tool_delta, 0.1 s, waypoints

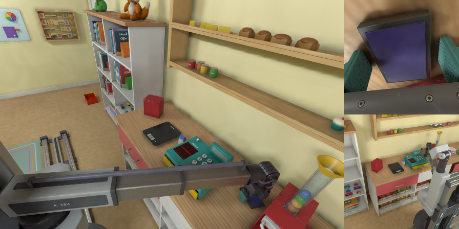R 430 723 416, 0 100 0, 98 0 21, 94. Base. Camera 1457, 4 56 83, 100 -7 0

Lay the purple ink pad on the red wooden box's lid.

R500500499500500498473 B500501500
